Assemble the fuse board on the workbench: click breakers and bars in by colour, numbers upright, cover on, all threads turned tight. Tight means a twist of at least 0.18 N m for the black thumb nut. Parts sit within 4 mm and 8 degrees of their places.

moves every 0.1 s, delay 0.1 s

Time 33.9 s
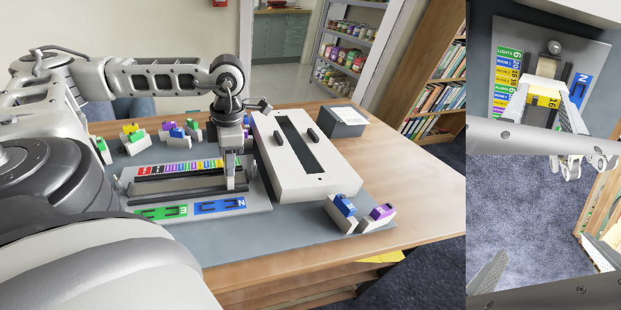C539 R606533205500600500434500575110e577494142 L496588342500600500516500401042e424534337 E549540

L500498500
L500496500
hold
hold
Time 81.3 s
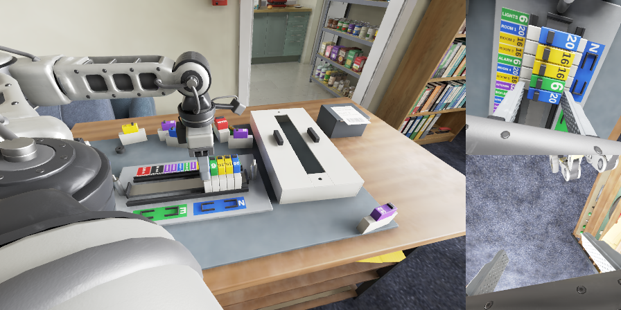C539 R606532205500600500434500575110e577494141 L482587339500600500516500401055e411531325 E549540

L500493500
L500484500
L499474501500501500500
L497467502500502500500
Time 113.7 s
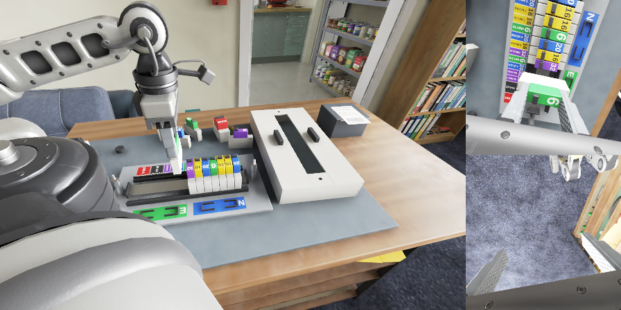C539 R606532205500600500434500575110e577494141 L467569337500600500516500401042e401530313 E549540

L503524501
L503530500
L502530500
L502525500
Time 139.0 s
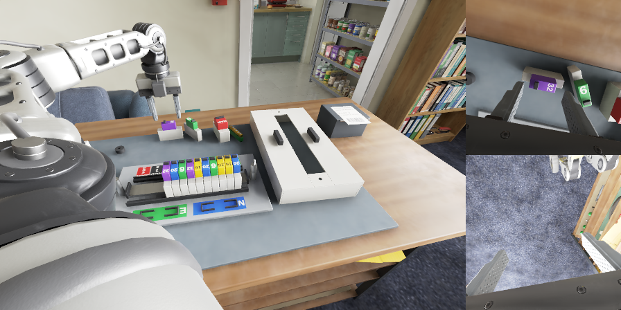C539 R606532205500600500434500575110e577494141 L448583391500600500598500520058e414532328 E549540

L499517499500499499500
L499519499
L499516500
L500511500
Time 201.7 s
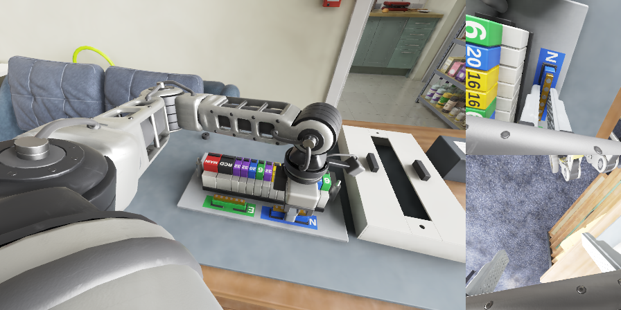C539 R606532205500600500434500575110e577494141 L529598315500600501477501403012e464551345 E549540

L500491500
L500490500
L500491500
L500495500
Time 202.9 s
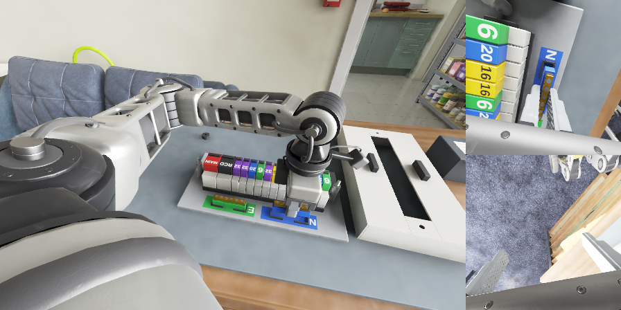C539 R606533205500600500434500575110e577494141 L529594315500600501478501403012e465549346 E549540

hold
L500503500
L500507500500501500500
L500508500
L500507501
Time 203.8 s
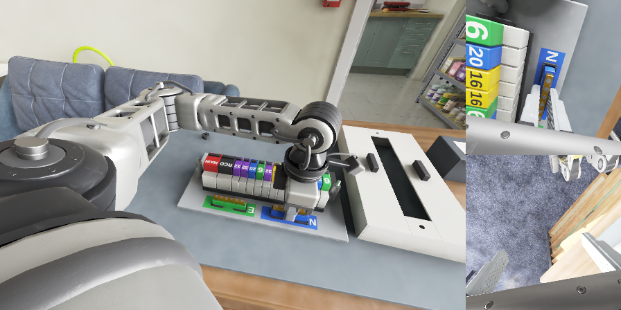C539 R606533205500600500434500575110e577494141 L529597315500600501477501403012e464551345 E549540

L502500499
L503500500
L502500502
L501501503
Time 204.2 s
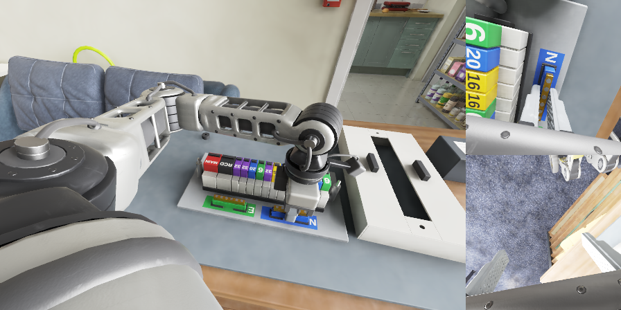C539 R606533205500600500434500575110e577494141 L529598314500600501477501403012e465551345 E549540

L500503501
L500505500
L500508499
L500512499
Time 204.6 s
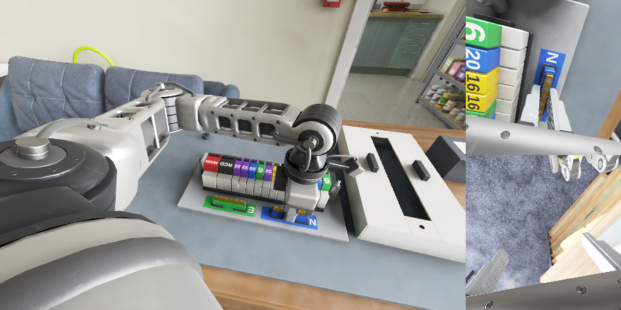C539 R606533205500600500434500575110e577494141 L529598315500600501477501403012e464551345 E549540

L500515500
L500519500
L500522500
L500524500
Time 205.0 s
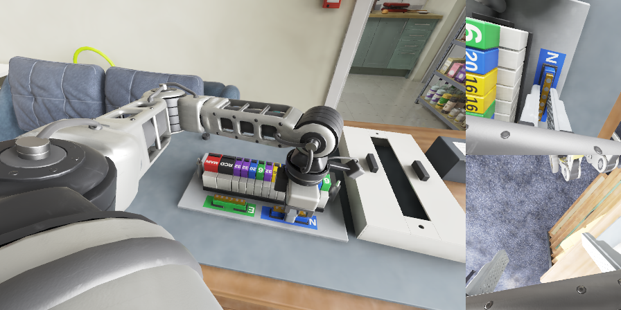C539 R606533205500600500434500575110e577494141 L529599315499600502477501403012e465552346 E549540

L500519500
L500512500
L500504500
L500498500
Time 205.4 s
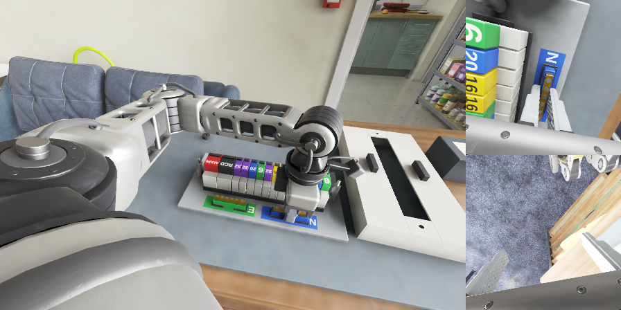C539 R606533205500600500434500575110e577494141 L529599315499600502476501403012e465552346 E549540

L500496500
hold
hold
hold
L500496500499500499514
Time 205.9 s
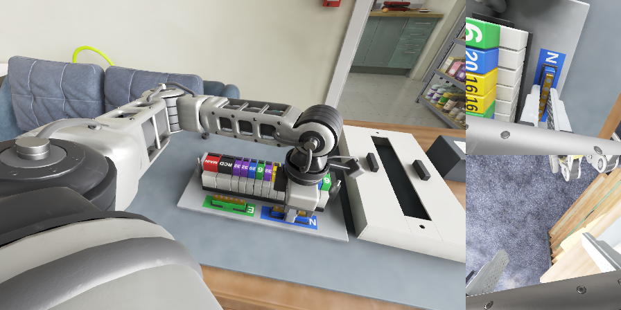C540 R606532205500600500434500575110e577494141 L529598315499600501477501403012e465552345 E549540

hold
hold
hold
L500500500
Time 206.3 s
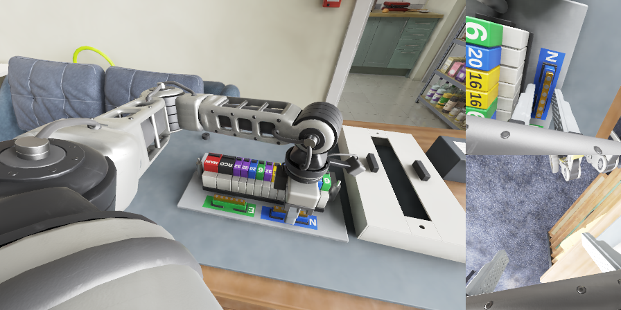C539 R606533205500600500434500575110e577494141 L529597315500600501476501403026e464551345 E549540

L500494500
L501486500500499500500
L503476501500497500500e505486503
L506468503500495500500e509484503
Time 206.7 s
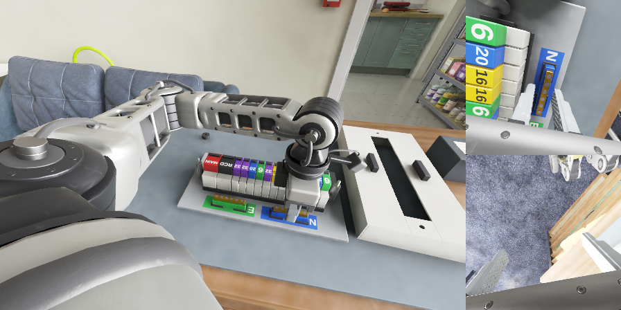C539 R606533205500600500434500575110e577494141 L529595315500600500477500403026e465550345 E549540

L511468506500492500500e513483502
L515473508500489500500e513481502
L518481510500485500500e514482501
L521489511500483500500
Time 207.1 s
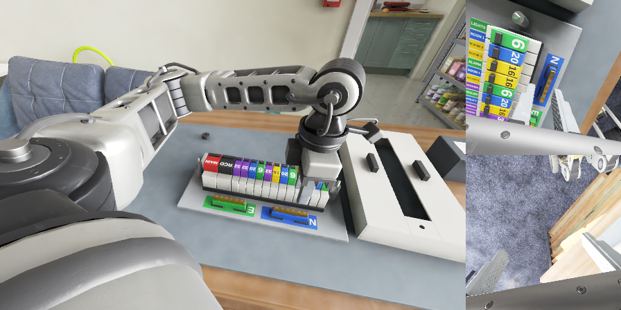C539 R606533205500600500434500575110e577494141 L532583317500600500486500401026e469543347 E549540

L523495512500482500500e515493499
L523498513500482500500e516490498
L523499513500482500500e515491498
L523499512500482499500
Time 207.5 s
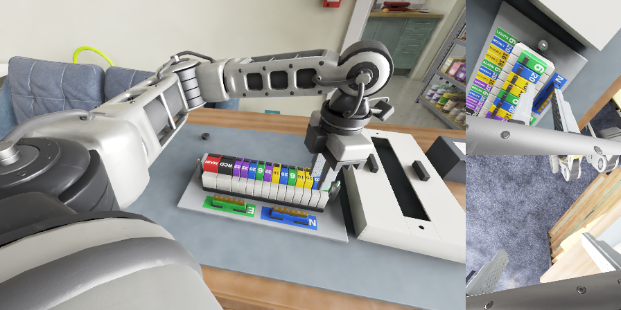C539 R606533205500600500434500575110e577494140 L543579322500600500515500401026e476539346 E549540

L523500512500482499500
L523500513500482500506
L523501513500481500500
L523501512501481500500
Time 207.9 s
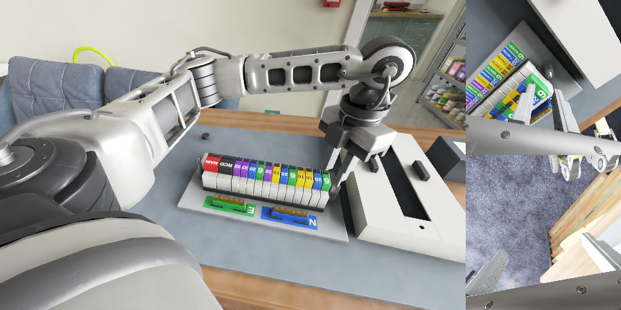C539 R606533205500600500434500575110e577494141 L553579328500600500541500409031e484537344 E549540

L523501512501482500500
L523502512500482499500
L523503512500482499500
L523504512500482500500
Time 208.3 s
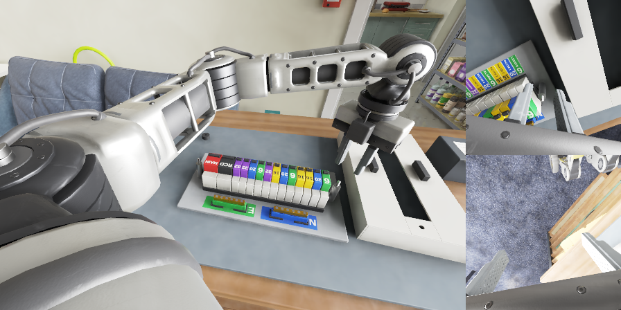C539 R606533205500600500434500575110e577494141 L561579332500600500561500421032e492536342 E549540

L523503513500482500500
L523503513501482500500
L523503512501482499500
L523503512500482499500
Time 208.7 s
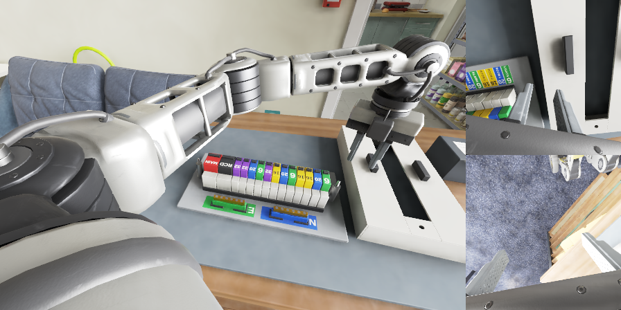C539 R606533205500600500434500575110e577494141 L572581338500600500582500443032e501536337 E549540

L522503512500483500500
L521503511500484500500
L516503509501487500500
L510502506501491500500
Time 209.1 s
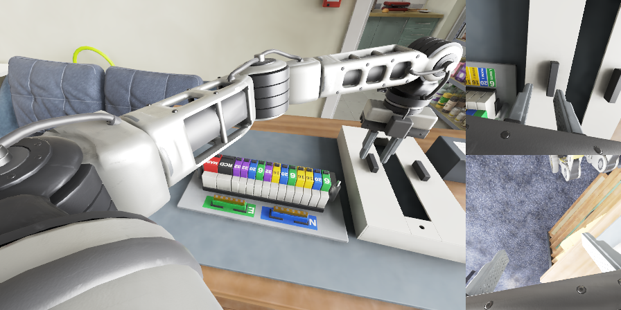C539 R606533205500600500434500575110e577494141 L582582343500600499594500466032e511535330 E549540

L505501503
hold
hold
hold
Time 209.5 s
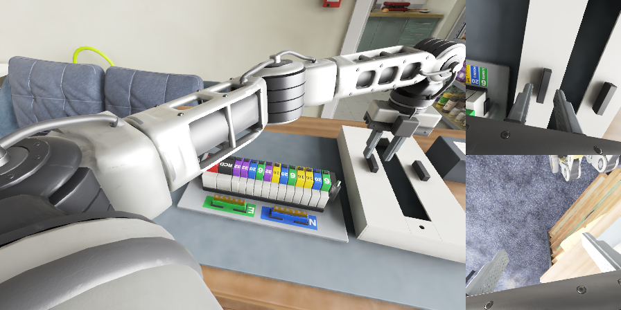C539 R606533205500600500434500575110e577494141 L584582345500600500597500474032e515534327 E549540

L501506501
L501513501
L500516500
L500514500
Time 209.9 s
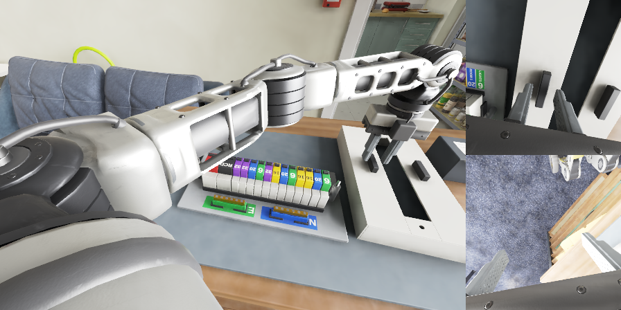C539 R606533205500600500434500575110e577494141 L585586345500600500596500474032e515535327 E549540

hold
hold
L500500500
L500500500500500500468
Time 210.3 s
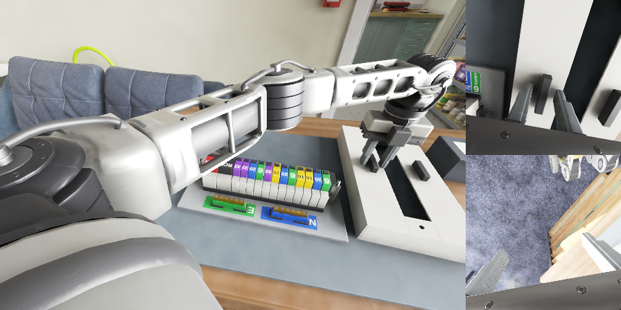C539 R606533205500600500434500575110e577494141 L585589345500600500596500474032e515537327 E549540

hold
hold
hold
L500496500
L500489500
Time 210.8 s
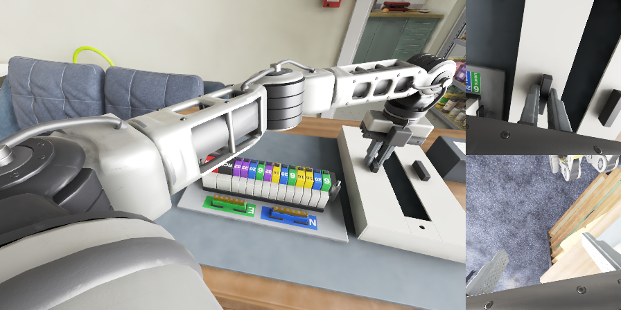C539 R606533205500600500434500575110e577494141 L585589345500600500596500474013e515537327 E549540

L499476500500501499500
L498464499500502499500
L494454500500504499500
L491448501500506499500
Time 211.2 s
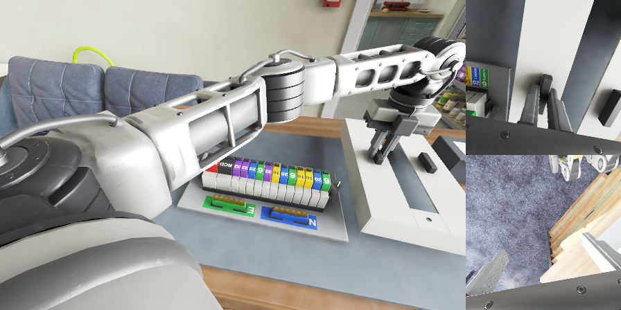C539 R606533205500600500434500575110e577494140 L584580345500600500596500472013e515533327 E549540

L487450501500508500500
L484459501500510500500
L481472501500513500500
L477485502499516500500
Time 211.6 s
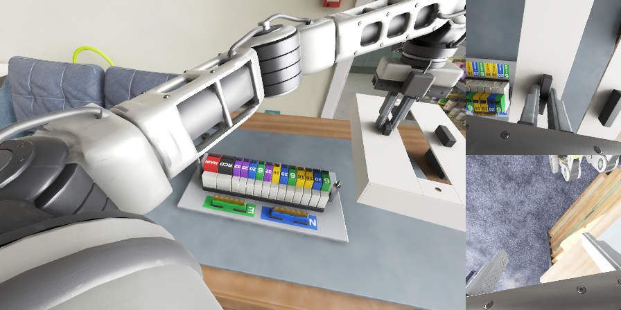C539 R606533205500600500434500575110e577494141 L579560345500600501592500461013e511523329 E549540

L473494502499518500500e471496519
L472497502500518499500e466492519
L471498502500519499500e467494517
L471499501499519500500e470498514
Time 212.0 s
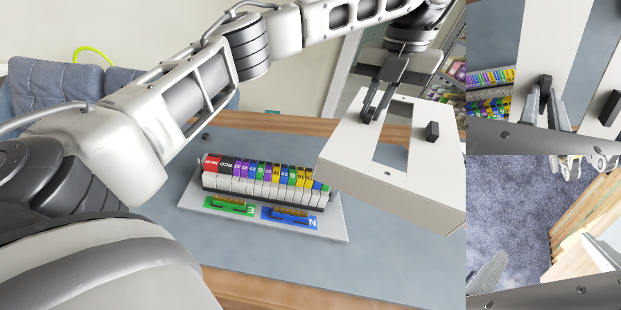C539 R606533205500600500434500575110e577494140 L568556346500600501579500439013e499521337 E549540

L472500501499519500500e471498512
L472500502500519500500e470495510
L472499502500519500500e471496508
L471499502500518500500
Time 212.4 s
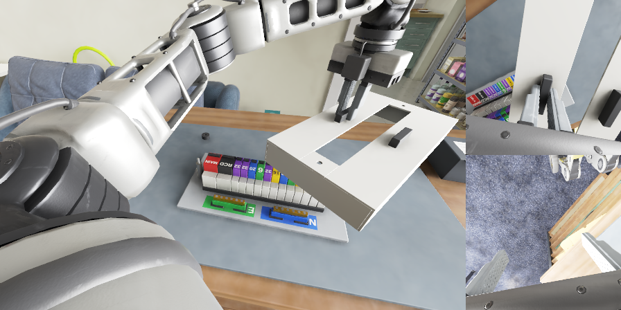C539 R606533205500600500434500575110e577494141 L556556347500600500558500418013e486519342 E549540

L471499501499518500500
L472499502499519500500
L472499502500519500500
L472499501500519500500
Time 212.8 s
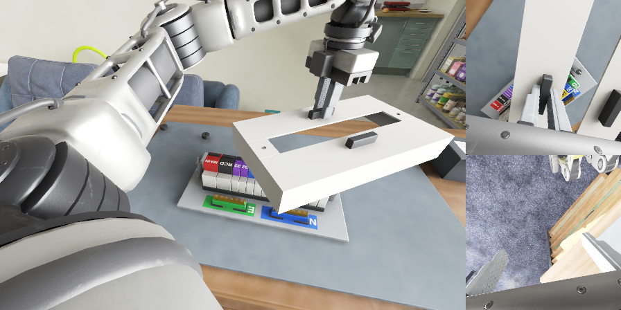C539 R606532205500600500434500575110e577494141 L544555348501600500532500405013e474520345 E549540

L471499501499519500500
L471500502499519500500
L472502502500518500500
L472505501500518501500
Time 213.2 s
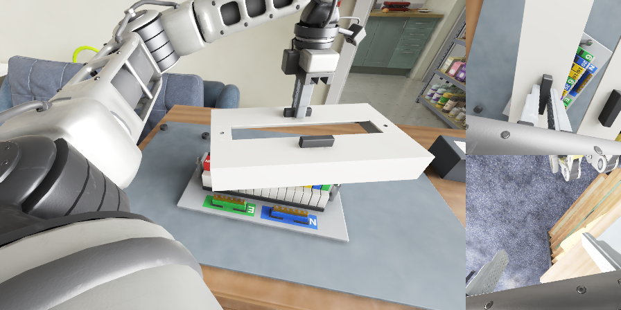C539 R606532205500600500434500575110e577494141 L531556348501600500503500400013e462522346 E549540

L476514501499516501500
L482526501499512500500
L489535501500507500500
L495539500
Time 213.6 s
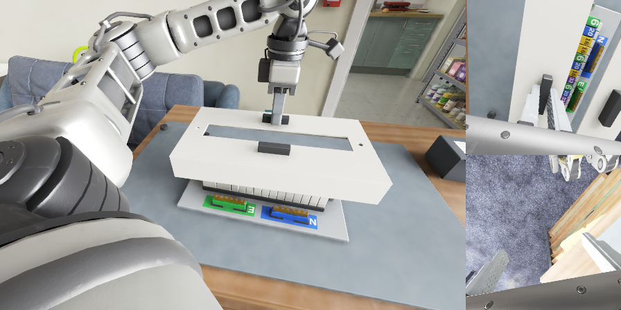C539 R606532205500600500434500575110e577494141 L521562349501600500480500402013e451526346 E549540

L499535500
L500525500
L500514500499500500500
hold
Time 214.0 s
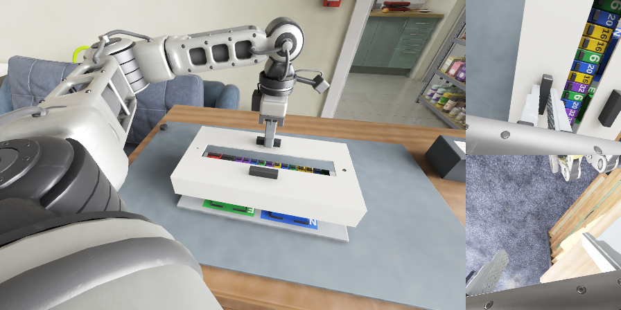C540 R606532205500600500434500575110e577494141 L520577349501600501477501403013e448531345 E549540

hold
hold
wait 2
L501498499
hold
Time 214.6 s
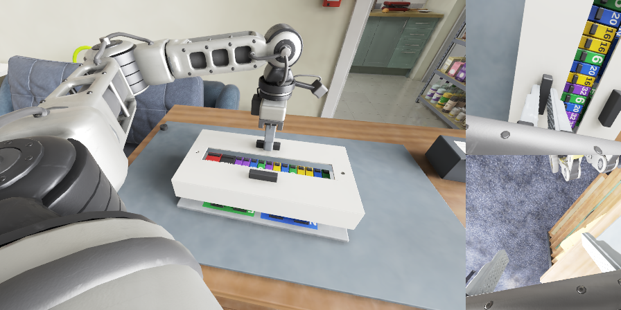C539 R606532205500600500434500575110e577494141 L520578349501600500477500403013e448532345 E549540

hold
hold
L499503500499501501500e501497500
L499508500
L499510499
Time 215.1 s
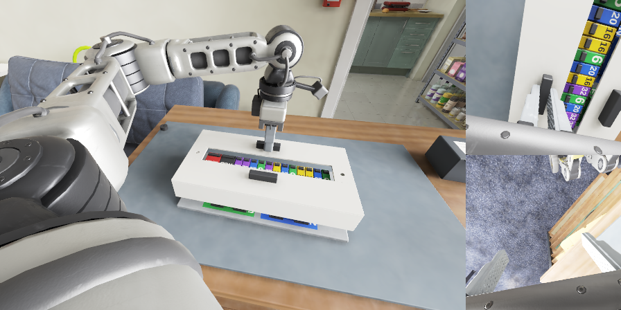C539 R606533205500600500434500575110e577494141 L520579349500600500477500403013e448532346 E549540

L499511499
L500510500
L500510500
L500509500
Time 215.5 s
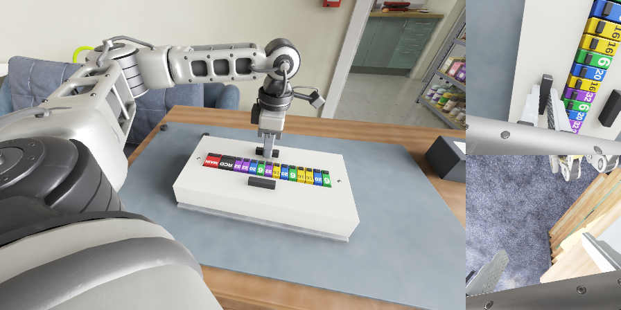C539 R606533205500600500434500575110e577494141 L520584349500600500476500403013e448533345 E549540

L500507500
hold
hold
hold
L499503500499500500515
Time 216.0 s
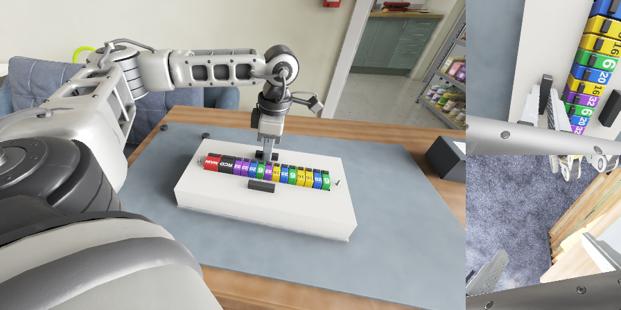C539 R606533205500600500434500575110e577494141 L520586349500600500476500403013e448534346 E549540

hold
L500502500
hold
L500496500
L500488500
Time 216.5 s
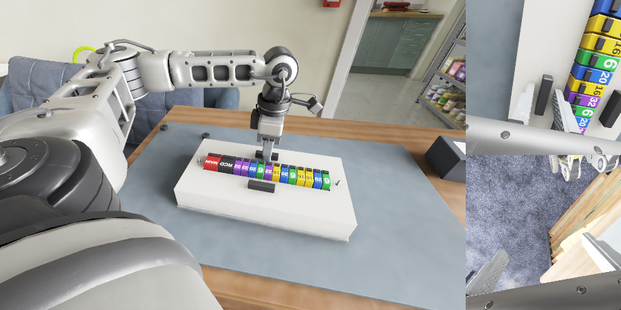C539 R606533205500600500434500575110e577494141 L520587349500600499477499403028e448534346 E549540

L498478501
L496470503500501500500
L490470507501502500500
L482479512500503501500
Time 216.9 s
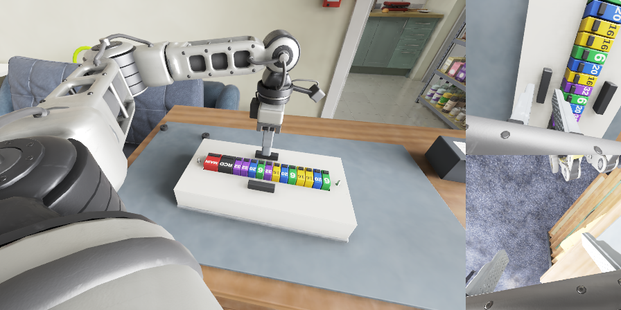C539 R606533205500600500434500575110e577494141 L519578349500600499476499403028e447532345 E549540

L472489519500505501500
L464496526500507500500
L458500529500509500500
L454503531500509500500
